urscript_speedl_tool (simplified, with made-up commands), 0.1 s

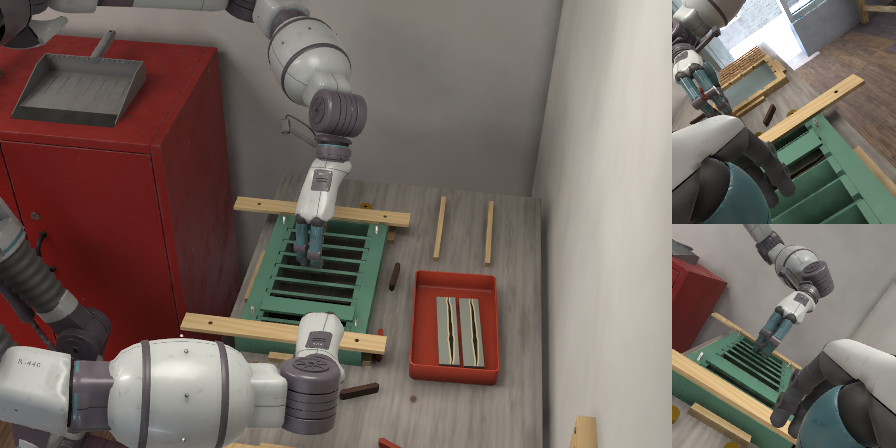R -30 1069 976, 7 91 41, 16 -41 90, 23, tips 21 36 153, 33 80 154, 9 80 154. L -45 1078 1271, -1 100 0, 18 1 98, 40, tips 21 -28 153, 33 -88 155, 9 -88 155. Base. Camera 1167, 0 63 78, 100 1 0

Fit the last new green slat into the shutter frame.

right: speedl(in_tool([0.000, 0.000, 0.000, 0.00, 0.00, 0.00]), a=5)
right: rq_move(207)
right: set_thumb([0.000, 0.026, -0.007])
right: set_index([0.000, 0.000, 0.000])
right: set_middle([0.000, -0.014, 0.002])
left: speedl(in_tool([-0.013, -0.228, 0.020, 0.00, 0.00, 0.00]), a=5)
left: rq_move(169)
left: set_thumb([0.000, 0.000, 0.000])
left: set_index([0.000, 0.000, 0.000])
left: set_middle([0.000, 0.000, 0.000])
set_base([0.000, 0.000, 0.00])
